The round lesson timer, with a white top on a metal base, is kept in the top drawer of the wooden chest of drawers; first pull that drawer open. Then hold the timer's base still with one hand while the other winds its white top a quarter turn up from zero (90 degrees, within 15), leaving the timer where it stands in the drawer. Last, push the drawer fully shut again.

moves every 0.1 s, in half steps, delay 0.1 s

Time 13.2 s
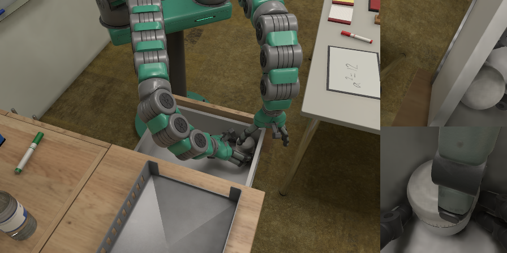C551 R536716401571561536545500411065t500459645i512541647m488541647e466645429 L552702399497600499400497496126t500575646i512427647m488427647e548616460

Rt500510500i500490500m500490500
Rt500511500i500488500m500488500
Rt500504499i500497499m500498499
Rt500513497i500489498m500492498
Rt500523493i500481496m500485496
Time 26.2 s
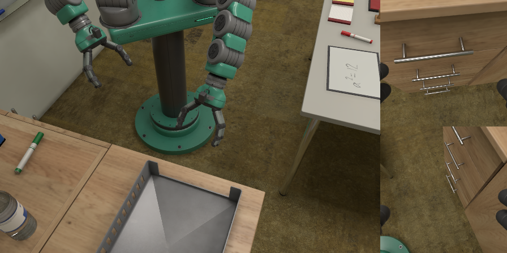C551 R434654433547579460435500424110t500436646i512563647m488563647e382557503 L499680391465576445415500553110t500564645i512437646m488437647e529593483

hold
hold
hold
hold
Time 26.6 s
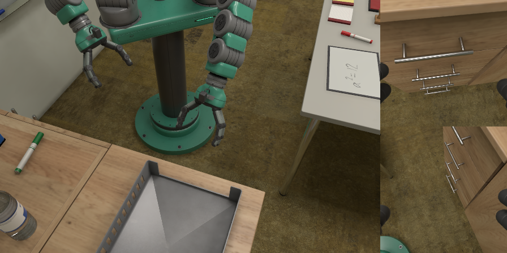C551 R434654433547579460435500424110t500436646i512563647m488563647e382557503 L499680391465576445415500553110t500564645i512437646m488437647e530593483

hold
hold
hold
hold
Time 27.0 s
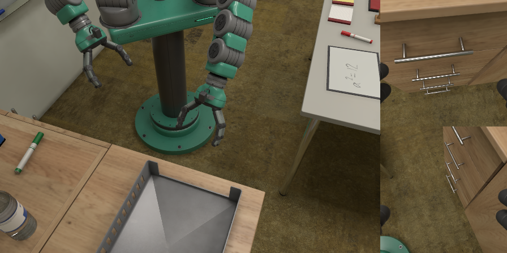C551 R434654433547579460435500424110t500436646i512563647m488563647e382557503 L499680391465576445415500553110t500564645i512437646m488437647e530593483

done
